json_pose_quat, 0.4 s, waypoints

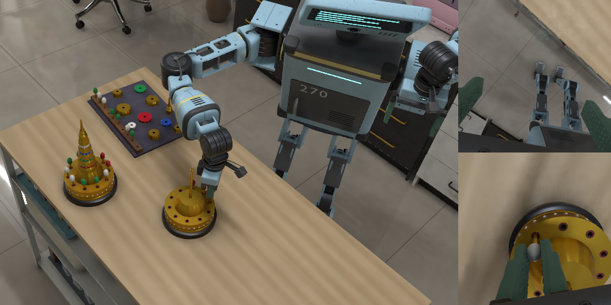R 539 -238 110, 0 0 -100, 99 15 0, 15. L 364 234 427, 0 0 -100, 0 -100 0, 110. Base. Camera 1525 57 1356, -67 -17 -72, -34 94 9
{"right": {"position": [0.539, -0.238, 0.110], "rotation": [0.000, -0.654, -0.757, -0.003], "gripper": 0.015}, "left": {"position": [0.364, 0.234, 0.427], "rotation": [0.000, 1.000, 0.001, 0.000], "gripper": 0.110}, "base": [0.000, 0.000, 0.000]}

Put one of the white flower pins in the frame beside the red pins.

{"right": {"position": [0.539, -0.239, 0.097], "gripper": 0.000}}
